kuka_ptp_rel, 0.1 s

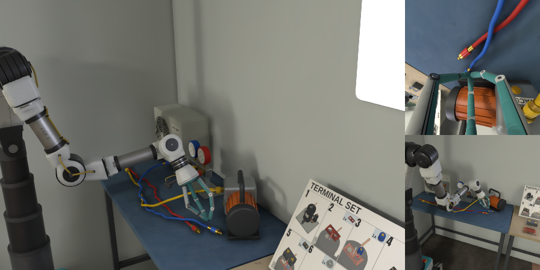R joints 16 6 11 83 -22 -80 -30, 556 -517 48, 23 -46 -85, 94 34 7, 3, tips 0 -13 197, 5 -2 200, -3 -3 200. Torso joints 472. Base. Camera -146 -1714 815, 47 82 -31, 86 -51 -4

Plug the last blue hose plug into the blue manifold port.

PTP_REL {A1 -0.76, A2 -0.08, A3 -0.54, A4 4.03, A5 1.39, A6 -2.12, A7 -3.15}
GRIP(9.9)
SET_thumb({thumb_x 0.0, thumb_y 0.1, thumb_z 1.2})
SET_index({index_x 4.1, index_y 2.6, index_z 2.6})
SET_middle({middle_x -4.1, middle_y 2.1, middle_z 2.5})
